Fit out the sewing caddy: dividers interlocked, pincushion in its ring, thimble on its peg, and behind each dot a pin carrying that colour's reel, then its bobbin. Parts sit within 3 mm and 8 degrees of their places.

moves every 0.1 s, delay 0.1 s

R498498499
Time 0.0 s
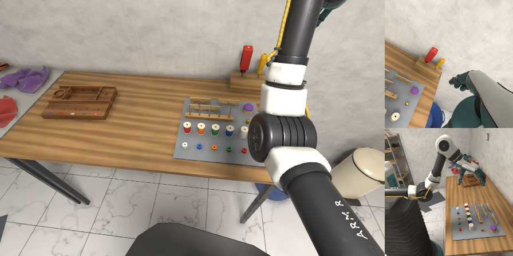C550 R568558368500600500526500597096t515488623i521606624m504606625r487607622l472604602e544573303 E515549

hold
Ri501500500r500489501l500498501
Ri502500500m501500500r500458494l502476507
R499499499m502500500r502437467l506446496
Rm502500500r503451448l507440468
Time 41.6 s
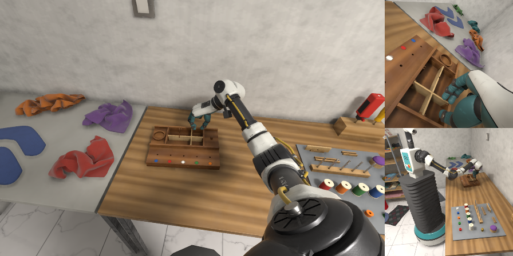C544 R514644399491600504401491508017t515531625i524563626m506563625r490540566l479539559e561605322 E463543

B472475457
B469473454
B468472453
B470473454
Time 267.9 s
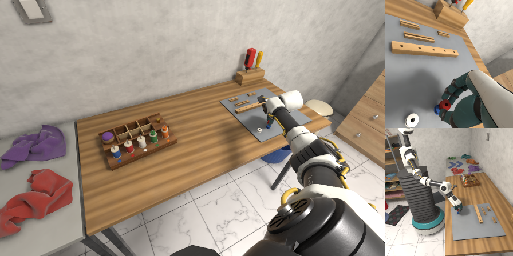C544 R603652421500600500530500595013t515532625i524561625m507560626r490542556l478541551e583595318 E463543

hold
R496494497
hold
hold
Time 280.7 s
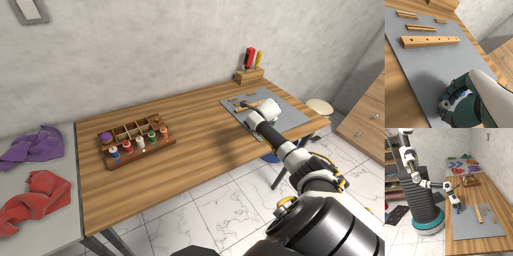C544 R588659413500600500554500584012t515533624i524561626m506559625r490540563l479540557e582603310 E463543

R492480497500498500500r500500497l500500498
R479477494500494500500
R464478491500490500500t501511497r500500497l500501498
R453481489500487500500
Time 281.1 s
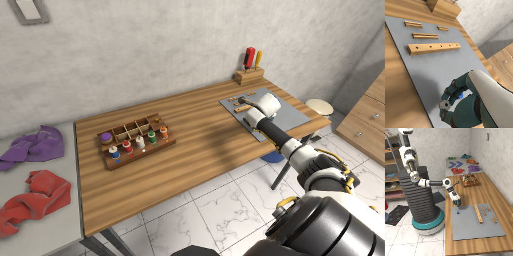C544 R582651412500600500549500587012t515532624i524560625m507559625r490540560l479540554e586600310 E463543

R446484488500485500500r500501498l500501498
R444487487500485500500
R443489488500485500500
R444490488500485501500m499495498r499501499l500501498
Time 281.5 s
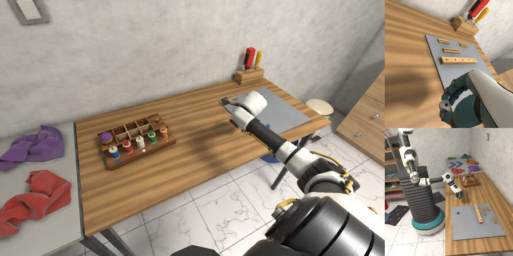C544 R561646407501600501531499595012t515532624i524560625m507559625r491541558l478541552e586602308 E463543

R443490488500484501500
R444491487500484500500
R444491487500484500500r500501499
R443491488500484500500
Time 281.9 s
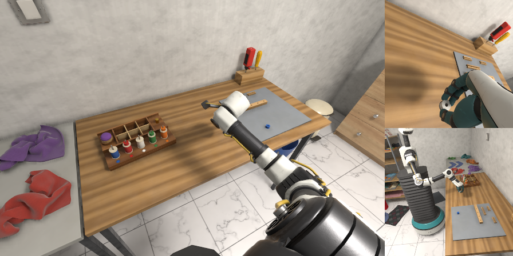C544 R538643402500600501509499600012t515532624i524560625m506559625r490542557l478542551e576611307 E463543

R443491488500484500500
R443491488500485501500
R444491487500485501500
R443491487500484500500
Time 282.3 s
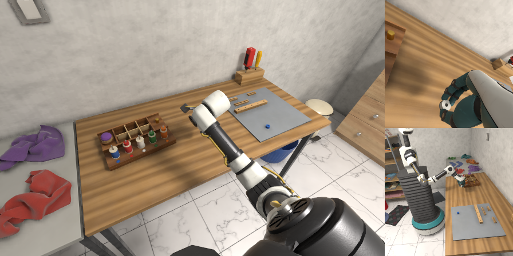C544 R515639397499600501487499599012t515532624i524560625m506559625r490542556l478542550e558620307 E463543

R444491487500484500500
R444491488500485501500
R444491488500485501500
R444491487500484500500
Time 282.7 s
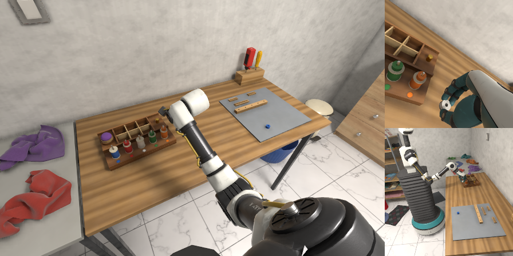C544 R492636393499600501465499594012t515532624i524560625m506559625r490542556l478542550e537624306 E463543

R444491487500484500500
R444492487500484500500
R446493487501485501500
R451494488501487501500
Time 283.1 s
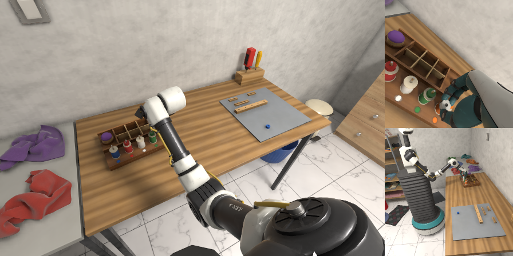C544 R469634388499600500445499583012t515532624i524560625m506559625r490542556l478542550e517622305 E463543

R460497490500489501500
R471501493500492500500
R483502496500495500500
R492500497
